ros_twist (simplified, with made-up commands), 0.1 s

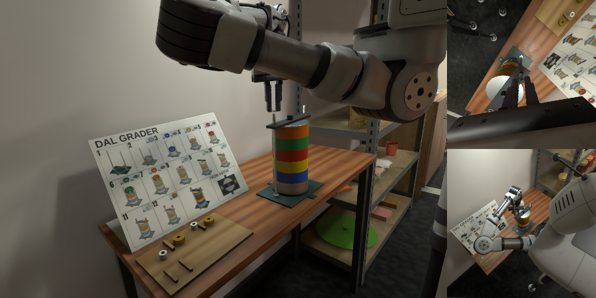R 526 -95 294, 0 0 -100, 74 67 0, 14. Base. Camera 175 540 407, 63 -72 -30, -77 -63 -9

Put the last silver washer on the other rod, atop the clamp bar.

twist: {linear: {x: 0.006, y: -0.009, z: -0.020}, angular: {x: 0.00, y: 0.00, z: 0.00}}
gripper: {position: 0.008}
cmd_vel: {linear: {x: 0.000, y: 0.000}, angular: {z: 0.00}}
